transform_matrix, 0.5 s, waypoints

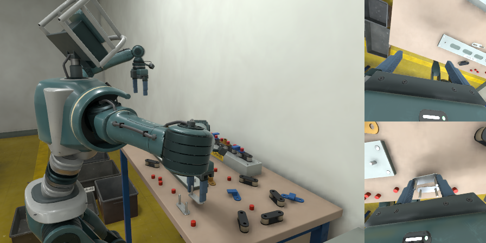R 291 -311 892, 0 1 -100, -4 -100 -1, 57. L 421 364 1130, 0 0 -100, 0 -100 0, 110. Base. Camera -164 -906 1316, 54 80 -25, 83 -56 0
right matrix: 0.999 -0.036 -0.001 0.291 -0.036 -0.999 0.009 -0.311 -0.002 -0.009 -1.000 0.892; gripper: 0.057
left matrix: 1.000 0.002 0.000 0.421 0.002 -1.000 -0.001 0.364 0.000 0.001 -1.000 1.130; gripper: 0.110
base: 0.000 0.000 0.000

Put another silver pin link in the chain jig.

right matrix: 0.997 -0.075 -0.010 0.323 -0.075 -0.997 0.005 -0.221 -0.010 -0.005 -1.000 0.935; gripper: 0.047
left matrix: 1.000 0.001 0.000 0.421 0.001 -1.000 -0.002 0.365 0.000 0.002 -1.000 1.130
